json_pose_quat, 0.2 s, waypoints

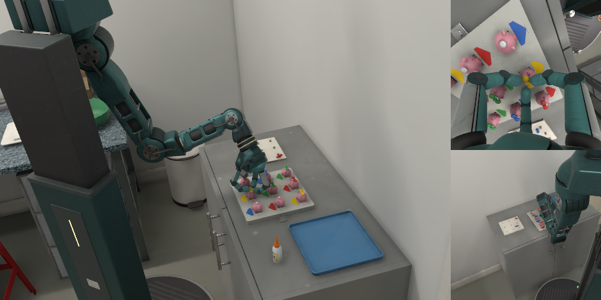R 222 -374 42, -6 3 -100, 33 95 1, 17, tips 0 -16 136, 15 9 137, -14 8 137. Base. Camera -816 -923 943, 72 44 -53, 46 -88 -11
{"arm": {"position": [0.222, -0.374, 0.042], "rotation": [0.031, -0.165, -0.986, -0.012], "gripper": 0.017, "thumb": [0.000, -0.016, 0.136], "index": [0.015, 0.009, 0.137], "middle": [-0.014, 0.008, 0.137]}, "base": [0.000, 0.000, 0.000]}

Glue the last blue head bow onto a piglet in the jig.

{"arm": {"gripper": 0.021, "thumb": [0.000, -0.018, 0.136], "index": [0.017, 0.010, 0.137], "middle": [-0.016, 0.009, 0.137]}, "base": [0.000, 0.000, 0.001]}
